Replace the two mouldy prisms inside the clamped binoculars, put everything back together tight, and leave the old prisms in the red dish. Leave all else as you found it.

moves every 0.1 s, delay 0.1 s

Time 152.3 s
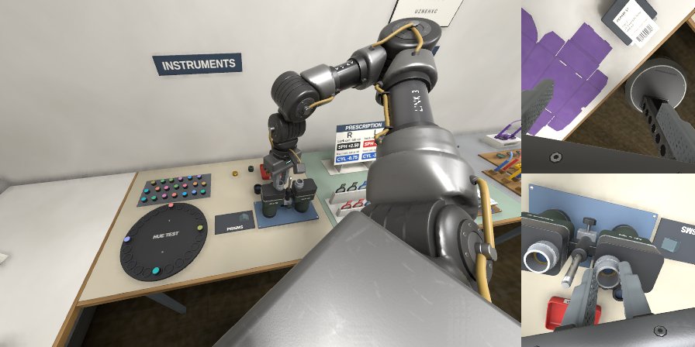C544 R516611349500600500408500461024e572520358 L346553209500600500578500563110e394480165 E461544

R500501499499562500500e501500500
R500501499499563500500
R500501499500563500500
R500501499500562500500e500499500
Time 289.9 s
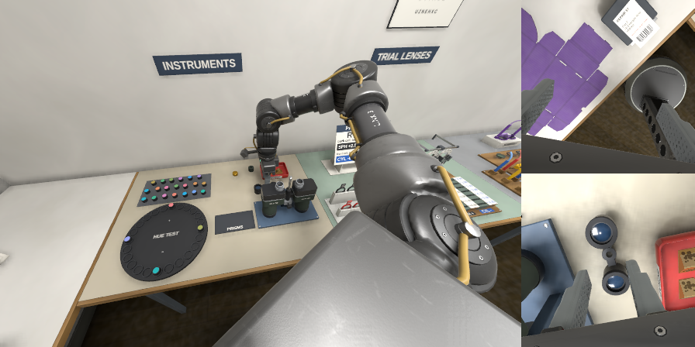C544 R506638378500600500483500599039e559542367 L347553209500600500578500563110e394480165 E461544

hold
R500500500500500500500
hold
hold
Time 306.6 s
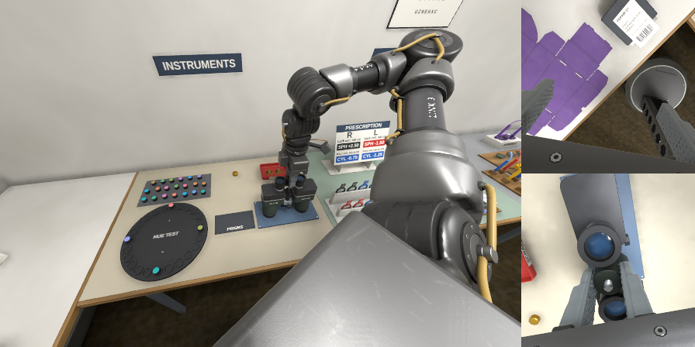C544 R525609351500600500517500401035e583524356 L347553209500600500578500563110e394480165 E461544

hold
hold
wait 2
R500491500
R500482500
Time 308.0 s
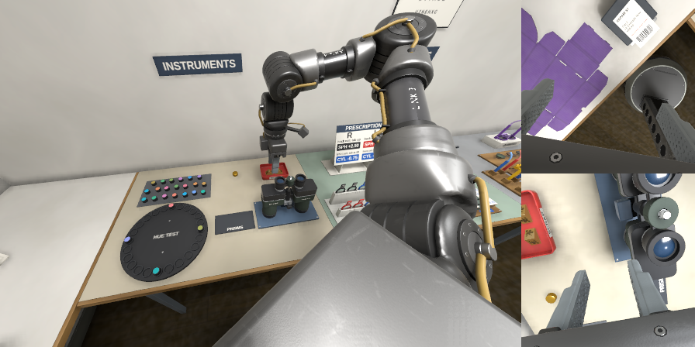C544 R507606367501600499517499401042e565519360 L347553209500600500578500562110e394480165 E461544

R464527533e458513511
R464528533e458516510
R464530534e456519508
R465530533e458524507
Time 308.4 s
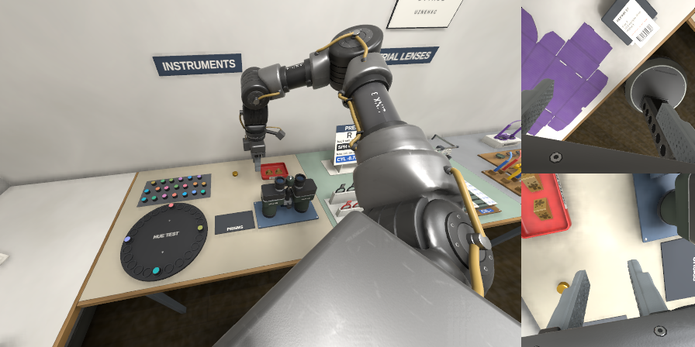C544 R493617381501600499517499401042e547525364 L347553209500600500578500563110e394480165 E461544

R465531532e457529505
R467531531e455529502
R468533531e454531499
R468533530e452536496
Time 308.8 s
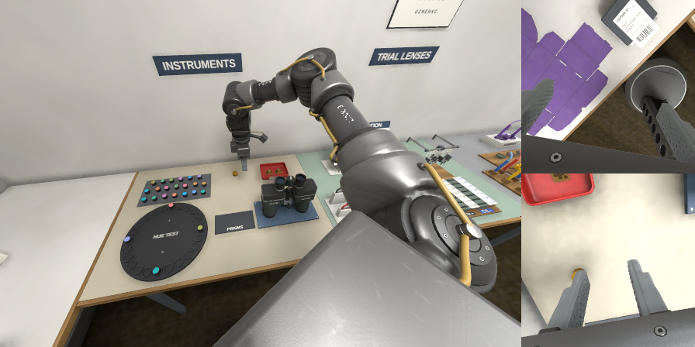C544 R479630394500600499517499401042e528537365 L346553209500600500578500563110e394480165 E461544

R472531526e457537494
R477529522
R485523515
R491516509
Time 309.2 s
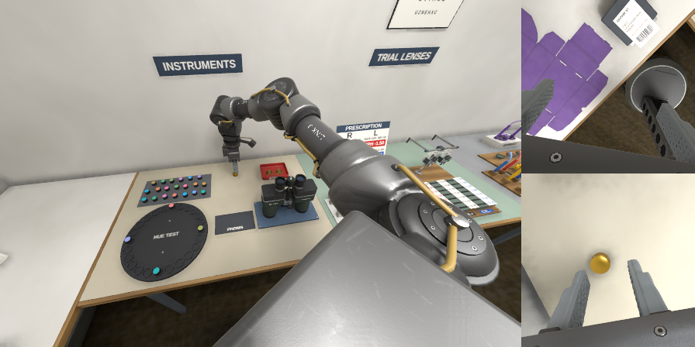C544 R470642402500600499517499401042e512550361 L347553209500600500578500563110e394480165 E461544

R496508504
R499503502
hold
hold
hold
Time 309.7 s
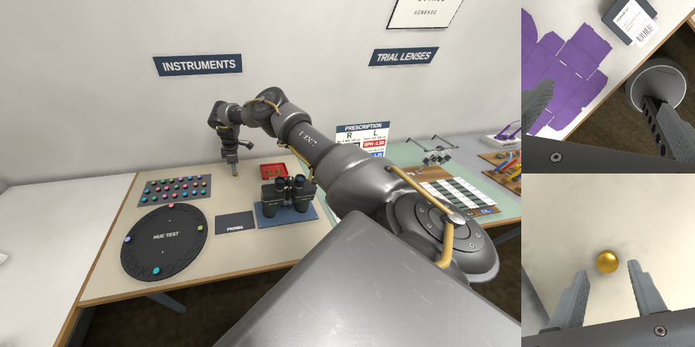C544 R468644404500600500517500401042e509553361 L347553209500600500578500563110e394480165 E461544

R501509500
R501518500
R501521500
R500516500
R501509500
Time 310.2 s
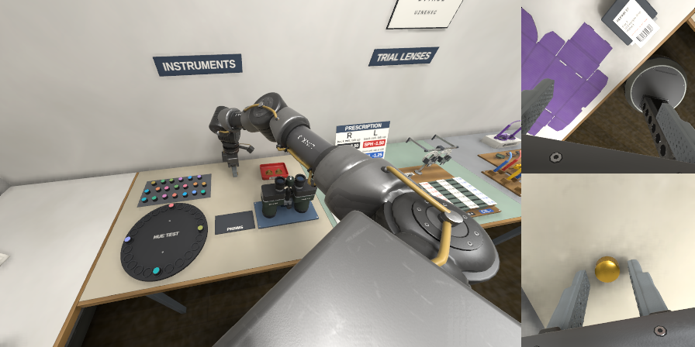C544 R469650404500600500517500401042e508558360 L347553209500600500578500563110e394480165 E461544

R500503500
hold
hold
hold
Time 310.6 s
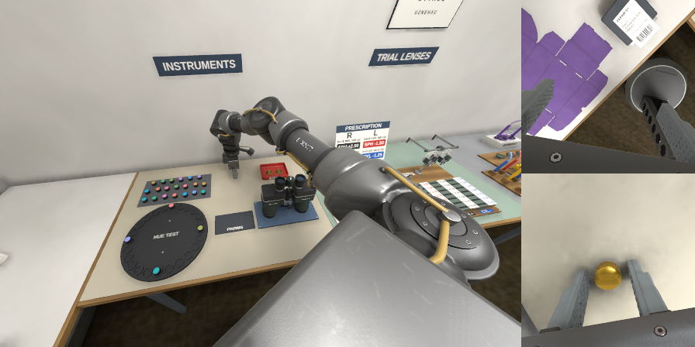C544 R469652404500600500517500401042e508559360 L347553209500600500578500563110e394480165 E461544

R500501500500500500460
R500500500500500500460
R500500500500500500460
R500499500500500500461
hold
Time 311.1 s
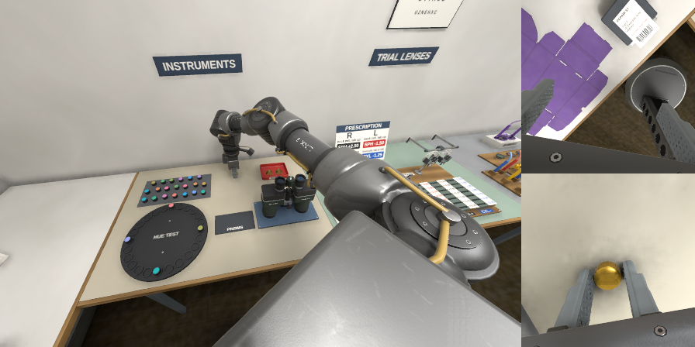C544 R469652404500600500517500401025e507559360 L347553209500600500578500563110e394481165 E461544

hold
hold
R501500500
hold
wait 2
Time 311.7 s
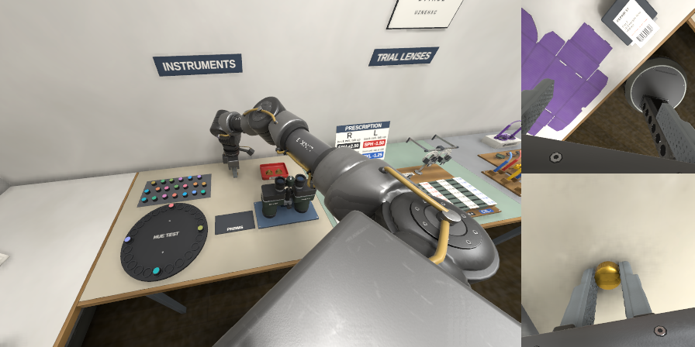C544 R469652404500600500517500401024e508559360 L347553209500600500578500563110e394481165 E461544

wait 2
R502491498500494500500
R505482495500487500500e515486507
R513470488500479501500e534473513
R523465479499475500500e546467515
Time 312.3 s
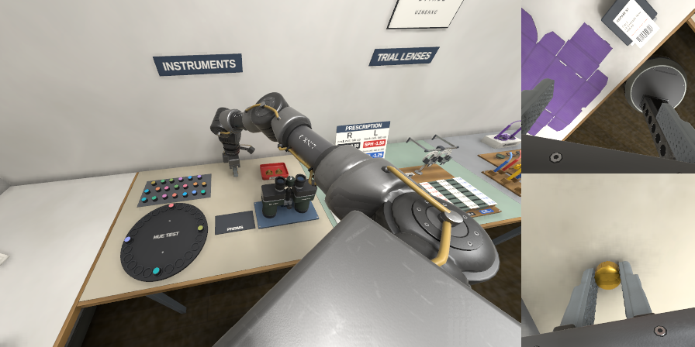C544 R470647402500600500529500404024e515553363 L347553209500600500578500563110e394480165 E461544

R529461473499474500500e551460512
R532463470499476500500
R534464468500478500500
R534465467499480500500
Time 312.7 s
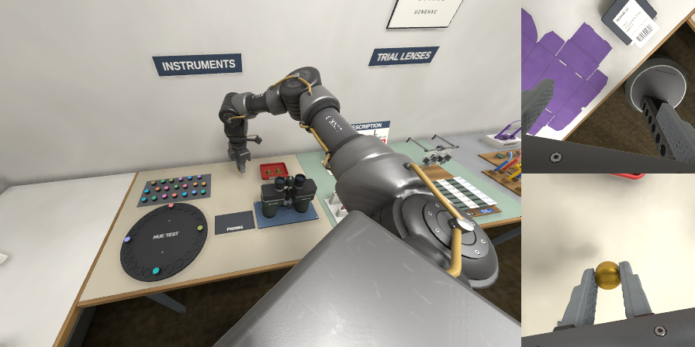C544 R481632392499600500560501420024e535538366 L346553209500600500578500563110e394480165 E461544

R535467467499481499500
R536467467499482499500e543472494
R536468467499482499500e542474492
R536469466499482500500e542478490
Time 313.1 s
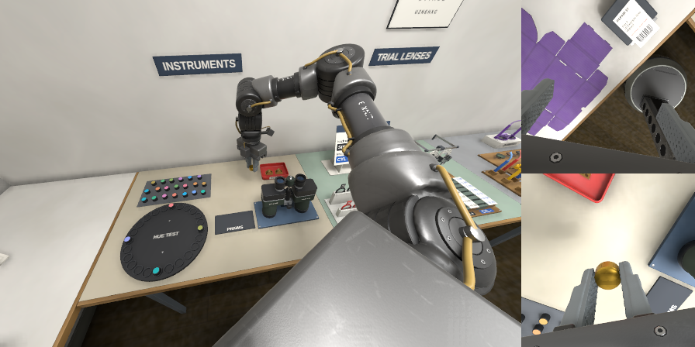C544 R495619379500600501579501438024e554527364 L347553209500600500578500563110e394480165 E461544

R536470465499481500500
R537471465499481499500
R538472465499479499500e539485485
R537475466499478499500e538485483
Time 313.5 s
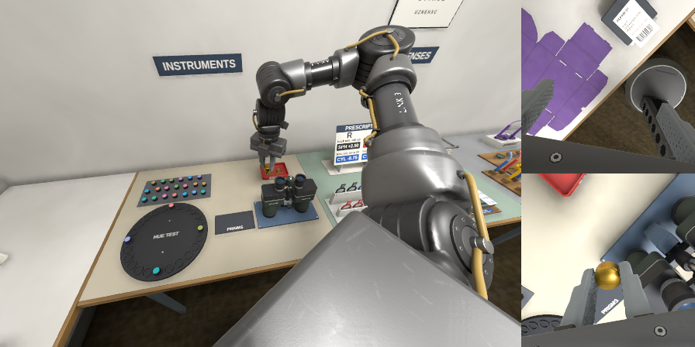C544 R510607365499600501592501462024e571521359 L347553209500600500578500563110e394480165 E461544

R533479468499476499500
R529485473499475499500e529493486
R521494480499475499500e521492489
R514501487499477499500e513496493
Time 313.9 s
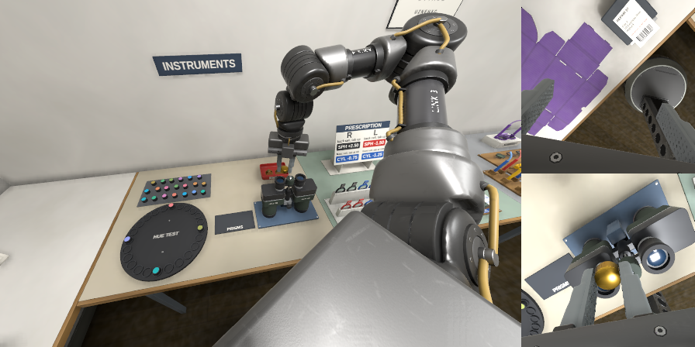C544 R522599353499600500600501495024e583517354 L346553209500600500578500563110e394480165 E461544

R507503494500486500500e506498496
R502501498500494500500e503501499
hold
hold
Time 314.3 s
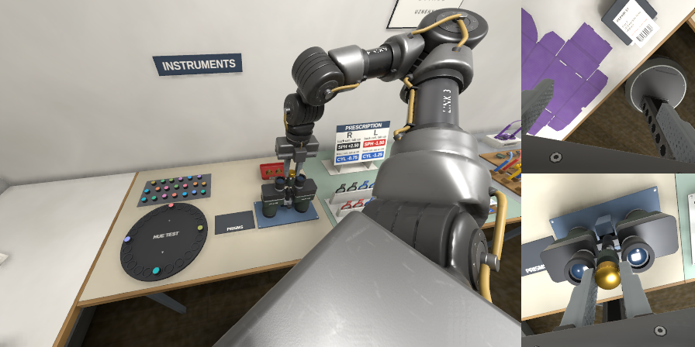C544 R525600351500600500599500513024e585517353 L347553209500600500578500563110e394480165 E461544

hold
R500506499
R501511499
R501510499
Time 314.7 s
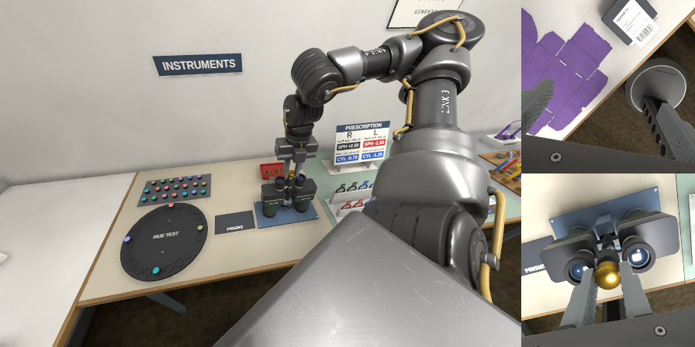C544 R525602351500600500599500512024e584518353 L347553209500600500578500563110e394480165 E461544

hold
hold
R500501500500524500500
R500500500499547500500e499497499
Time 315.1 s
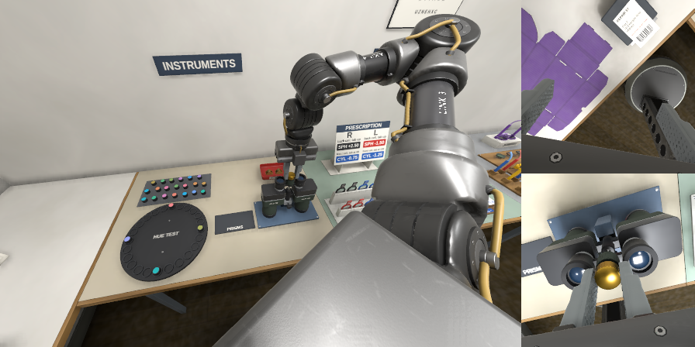C544 R525603351500600500600500503024e584519354 L347553209500600500578500563110e394480165 E461544

R500500500499559500500
R500500500500560499500
R500500500500560499500
R500500500500559499500e499497500
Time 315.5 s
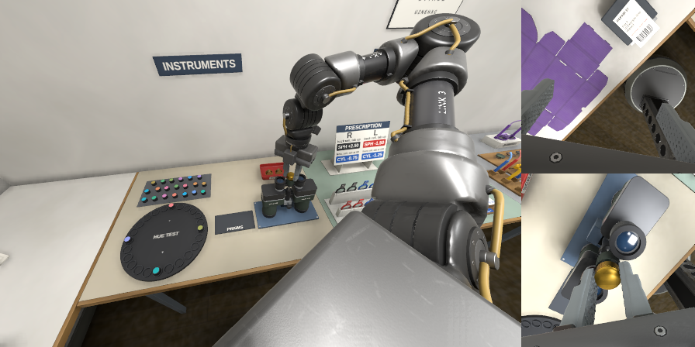C544 R525603351500600500569500428024e584519354 L347553209500600500578500563110e394480165 E461544

R500500500500560500500
R501500500499559500500
R501500500499559500500e500499499
R501500500499560499500
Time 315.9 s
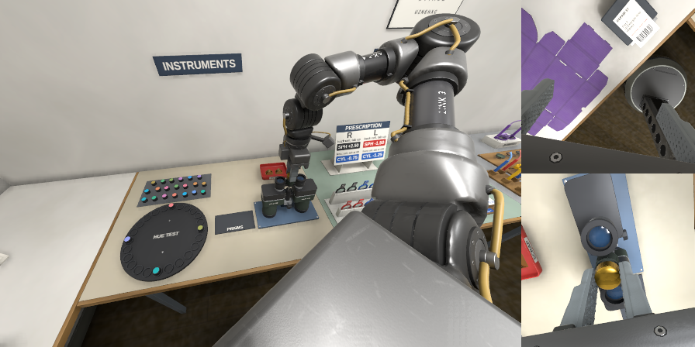C544 R525603351500600500494500400024e584518353 L347553209500600500578500563110e394480165 E461544

R501500500499560499500
R501500500499560499500e499499500
R501500500500560500500
R501500500500561500500e500497498
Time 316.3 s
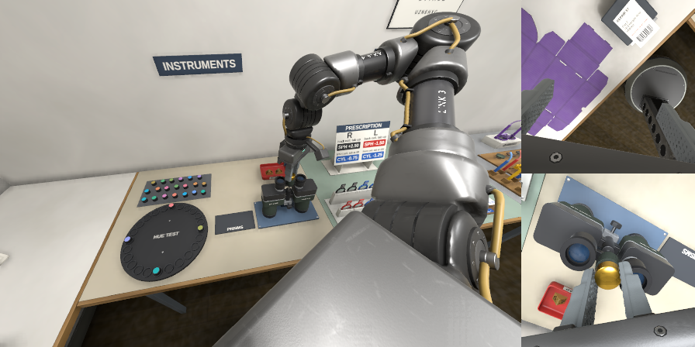C544 R525603351500600500422500438024e584518353 L347553209500600500578500563110e394480165 E461544

R501500500500559500500
R501500500500559500500
R501500500500560499500e500501501
R501500500500560499500e499498500
